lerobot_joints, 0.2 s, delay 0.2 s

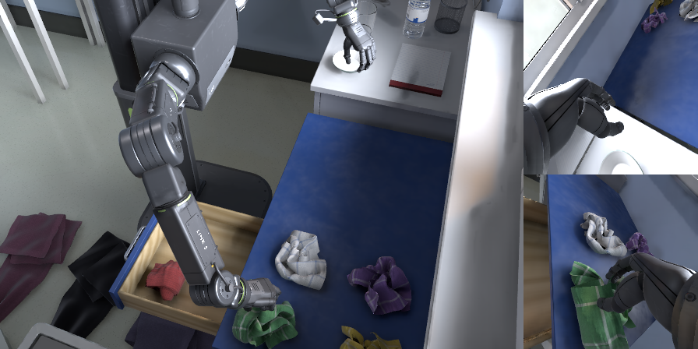R joints -39 126 -29 84 31 46 54, 405 -517 151, 0 0 -100, 71 71 0, 36, tips 12 15 104, 20 64 105, 6 64 105, -8 34 55, -18 33 50. L joints 130 61 -125 129 81 -49 42, 456 169 308, 0 0 -100, -87 50 0, 31, tips 12 -17 104, 17 -61 106, 3 -61 105, -10 -62 102, -23 -64 92. Torso joints 564. Base. Camera 606 -992 1217, -23 60 -77, 95 32 -3
{"right_j1.pos": -39.3, "right_j2.pos": 126.0, "right_j3.pos": -28.5, "right_j4.pos": 84.4, "right_j5.pos": 30.9, "right_j6.pos": 46.1, "right_j7.pos": 54.2, "right_grip.pos": 45, "right_thumb_x.pos": 12.2, "right_thumb_y.pos": 15.2, "right_thumb_z.pos": 104.5, "right_index_x.pos": 19.6, "right_index_y.pos": 63.8, "right_index_z.pos": 105.1, "right_middle_x.pos": 5.6, "right_middle_y.pos": 64.0, "right_middle_z.pos": 105.4, "right_ring_x.pos": -8.3, "right_ring_y.pos": 33.7, "right_ring_z.pos": 55.5, "right_little_x.pos": -17.9, "right_little_y.pos": 32.6, "right_little_z.pos": 50.1, "left_j1.pos": 129.8, "left_j2.pos": 61.0, "left_j3.pos": -124.8, "left_j4.pos": 128.8, "left_j5.pos": 81.2, "left_j6.pos": -49.2, "left_j7.pos": 41.7, "left_grip.pos": 39, "left_thumb_x.pos": 12.4, "left_thumb_y.pos": -17.4, "left_thumb_z.pos": 104.1, "left_index_x.pos": 17.3, "left_index_y.pos": -61.5, "left_index_z.pos": 105.5, "left_middle_x.pos": 3.3, "left_middle_y.pos": -61.5, "left_middle_z.pos": 105.2, "left_ring_x.pos": -10.2, "left_ring_y.pos": -61.8, "left_ring_z.pos": 101.9, "left_little_x.pos": -23.3, "left_little_y.pos": -63.9, "left_little_z.pos": 91.7, "t1.pos": 564.5, "forward.pos": 0.0, "left.pos": 0.0, "turn_left.pos": 0.0}

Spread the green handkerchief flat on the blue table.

{"right_j1.pos": -40.4, "right_j2.pos": 125.3, "right_j3.pos": -27.5, "right_j4.pos": 84.0, "right_j5.pos": 30.8, "right_j6.pos": 45.6, "right_j7.pos": 53.8, "right_grip.pos": 45, "right_thumb_x.pos": 12.2, "right_thumb_y.pos": 14.9, "right_thumb_z.pos": 104.5, "right_index_x.pos": 19.5, "right_index_y.pos": 64.0, "right_index_z.pos": 105.1, "right_middle_x.pos": 5.5, "right_middle_y.pos": 64.1, "right_middle_z.pos": 105.4, "right_ring_x.pos": -8.3, "right_ring_y.pos": 33.7, "right_ring_z.pos": 55.6, "right_little_x.pos": -17.7, "right_little_y.pos": 32.6, "right_little_z.pos": 50.1, "left_j1.pos": 129.8, "left_j2.pos": 61.0, "left_j3.pos": -124.8, "left_j4.pos": 128.8, "left_j5.pos": 81.2, "left_j6.pos": -49.1, "left_j7.pos": 41.7, "left_grip.pos": 39, "left_thumb_x.pos": 12.5, "left_thumb_y.pos": -17.2, "left_thumb_z.pos": 104.2, "left_index_x.pos": 17.2, "left_index_y.pos": -61.6, "left_index_z.pos": 105.5, "left_middle_x.pos": 3.3, "left_middle_y.pos": -61.6, "left_middle_z.pos": 105.3, "left_ring_x.pos": -10.2, "left_ring_y.pos": -61.5, "left_ring_z.pos": 101.8, "left_little_x.pos": -23.3, "left_little_y.pos": -64.0, "left_little_z.pos": 91.7, "t1.pos": 564.5, "forward.pos": -0.2, "left.pos": 0.0, "turn_left.pos": 0.0}
